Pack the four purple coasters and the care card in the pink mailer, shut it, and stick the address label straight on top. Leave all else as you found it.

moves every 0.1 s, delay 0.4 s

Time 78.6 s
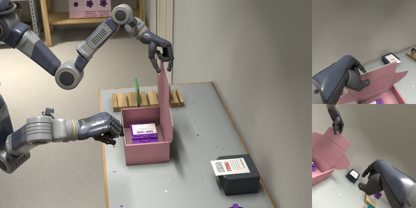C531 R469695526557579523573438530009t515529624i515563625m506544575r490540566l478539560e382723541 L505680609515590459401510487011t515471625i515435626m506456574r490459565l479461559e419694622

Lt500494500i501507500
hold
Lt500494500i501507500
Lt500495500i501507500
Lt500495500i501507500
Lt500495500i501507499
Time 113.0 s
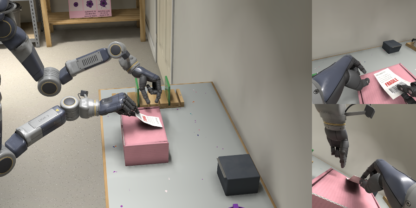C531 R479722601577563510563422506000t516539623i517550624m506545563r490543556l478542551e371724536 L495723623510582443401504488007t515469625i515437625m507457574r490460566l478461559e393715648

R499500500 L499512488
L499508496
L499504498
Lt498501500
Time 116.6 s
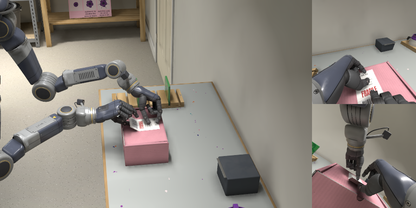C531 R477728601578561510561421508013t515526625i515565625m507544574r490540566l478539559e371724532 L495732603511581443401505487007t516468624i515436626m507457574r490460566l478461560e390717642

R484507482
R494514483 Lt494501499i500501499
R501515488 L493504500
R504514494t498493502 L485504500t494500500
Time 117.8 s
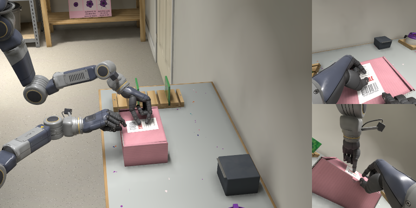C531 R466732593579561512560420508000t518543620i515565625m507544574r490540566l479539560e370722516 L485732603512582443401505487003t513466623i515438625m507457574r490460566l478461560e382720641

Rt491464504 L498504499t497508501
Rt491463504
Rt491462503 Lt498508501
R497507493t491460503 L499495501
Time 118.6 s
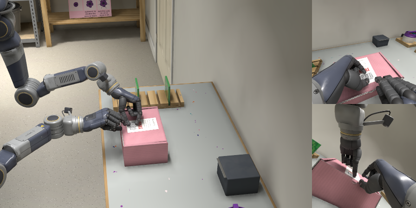C531 R467731593579560512560420507001t517539622i515565625m507544574r490540566l479539560e370722517 L477732601512582443401505487006t514469624i515438625m507457574r490460566l478461560e374722639

R487458461498500511500t506526500e492487473 L482463547
R491466469499500509500t504518499 L486471539t501498500
R494477479499500506500 L491480528
R497488488499500503500 L495489515
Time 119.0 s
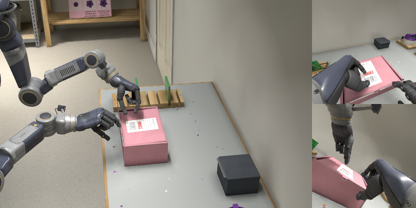C531 R460723580573568510567427508033t510506625i515565625m507544574r490540566l479539560e370717500 L474719612511582444401504487009t514472625i515438625m507457574r490460566l478461560e377722642

L498496505
R499499500
hold
hold
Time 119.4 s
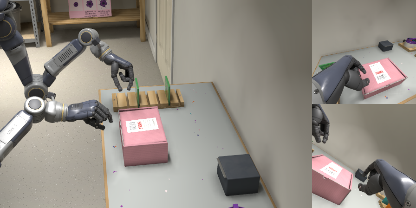C531 R456710568564576509576435510010t515529625i515565625m507544574r490540566l479539560e367714495 L469707627511582443401504487006t515469624i515438625m507457574r490460566l478461560e381720645

R499500500
hold
hold
hold
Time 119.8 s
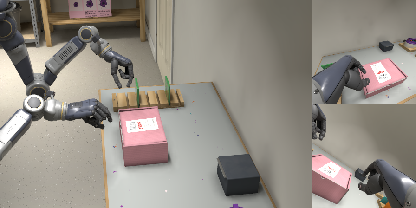C531 R456709568564576509576436510010t515529625i515565625m507544574r490540566l479539560e367714495 L469707628511582443401504487006t515469624i515438625m507457574r490460566l478461560e381720645

hold
hold
hold
hold
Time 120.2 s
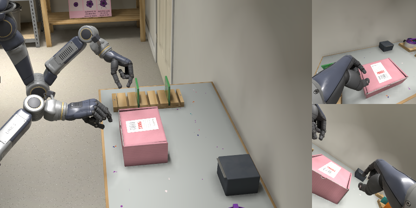C531 R456709568564576509576436510010t515529625i515565625m507544574r490540566l479539560e367714495 L469707628511582443401504487006t515469624i515438625m507457574r490460566l478461560e381720645

hold
hold
hold
hold
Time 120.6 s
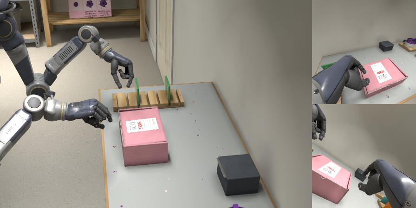C531 R456709568564576509576436510010t515529625i515565625m507544574r490540566l479539560e367714495 L469707628511582443401504487006t515469624i515438625m507457574r490460566l478461560e381720645

done
